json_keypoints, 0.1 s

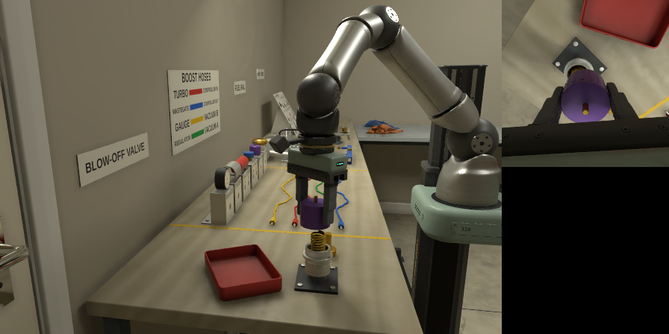R 409 -378 135, 0 0 -100, -66 -75 0, 57. Base. Camera 1145 -349 400, -95 -20 -23, -20 98 -1
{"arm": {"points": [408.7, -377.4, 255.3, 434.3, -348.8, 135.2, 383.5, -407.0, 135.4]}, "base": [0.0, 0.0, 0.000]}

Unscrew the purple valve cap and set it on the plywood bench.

{"arm": {"points": [373.2, -403.3, 257.3, 395.7, -379.5, 137.2, 351.0, -428.1, 137.3]}, "base": [-0.2, 0.0, 0.000]}
